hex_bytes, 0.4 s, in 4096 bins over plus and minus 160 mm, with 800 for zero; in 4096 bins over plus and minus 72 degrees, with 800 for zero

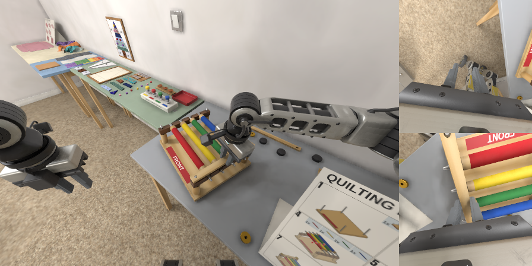R 89 390 271, -5 100 8, -54 -9 84, 21. L -310 347 158, 0 100 0, 96 0 29, 32. Base. Head 0 45. Camera 522, 0 71 71, 100 0 0

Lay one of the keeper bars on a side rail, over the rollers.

7FE7F4877800800800FF3800800800800800800B4A800800800800800
